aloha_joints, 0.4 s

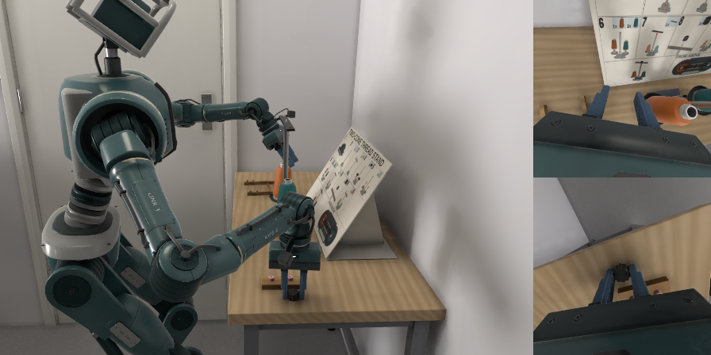R joints 23 53 -33 109 57 -97 -38, 396 -313 13, 0 -1 -100, -96 30 0, 27. L joints 57 55 -56 106 -115 65 14, 549 223 153, 51 -29 -81, -50 -86 0, 44. Torso joints 354. Base. Camera 126 -1149 594, 22 92 -33, 97 -23 1
[0.989, 0.966, -0.974, 1.849, -2.008, 1.136, 0.252, 0.40, 0.405, 0.931, -0.576, 1.911, 0.990, -1.690, -0.655, 0.24, 0.354, 0.000, 0.000, 0.000]

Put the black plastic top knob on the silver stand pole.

[0.989, 0.966, -0.974, 1.849, -2.007, 1.136, 0.252, 0.40, 0.429, 0.939, -0.568, 1.938, 1.015, -1.721, -0.663, 0.00, 0.354, 0.000, 0.000, 0.000]
